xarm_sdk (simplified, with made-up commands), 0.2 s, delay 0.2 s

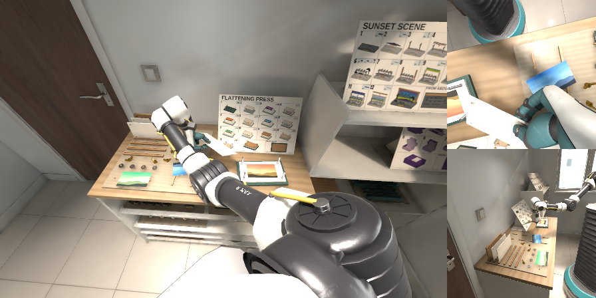R 527 -356 161, -16 -79 -59, -5 61 -79, 0, tips 15 40 123, 23 53 125, 6 53 125, -10 42 56, -22 42 51. Base. Head -40 46. Camera 57 -55 707, 53 -44 -72, -64 -77 0
arm.set_servo_cartesian([527.2, -356.5, 160.8, -126.7, -7.7, 174.3])
arm.set_gripper_position(0)
arm.move_thumb(15.0, 40.1, 123.4)
arm.move_index(23.2, 53.2, 125.1)
arm.move_middle(6.2, 53.3, 124.6)
arm.move_ring(-9.9, 42.4, 55.7)
arm.move_little(-22.0, 41.5, 50.6)
base.move(0.0, 0.0, 0.0)
head.move(-40.0, 46.1)

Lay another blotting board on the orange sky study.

arm.set_servo_cartesian([465.7, -397.9, 153.2, -115.3, -5.4, 196.8])
arm.set_gripper_position(1)
arm.move_thumb(19.1, 67.7, 109.8)
arm.move_index(20.3, 39.5, 119.1)
arm.move_middle(5.4, 40.8, 117.9)
arm.move_ring(-10.0, 42.1, 56.3)
arm.move_little(-21.7, 41.5, 50.6)
base.move(0.1, 0.0, 0.0)
